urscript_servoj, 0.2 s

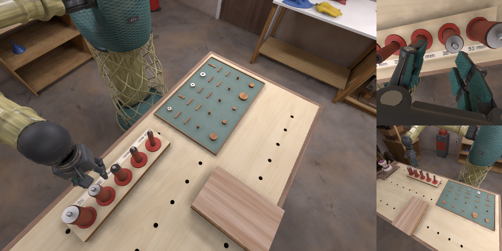R joints 118 61 58 90 -77 -83 -143, 775 -494 1116, 1 0 -100, -21 -98 0, 49. Torso joints 740. Base. Camera 1072 -383 1697, -37 35 -86, 63 78 4
servoj([2.0533, 1.0640, 1.0129, 1.5776, -1.3495, -1.4417, -2.4922])
rq_move(144)
set_torso([0.740])
set_base([0.000, 0.000, 0.0000])

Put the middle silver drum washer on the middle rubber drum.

servoj([2.0630, 1.0552, 1.0245, 1.6716, -1.3524, -1.4386, -2.4255])
set_base([0.000, 0.000, -0.0003])
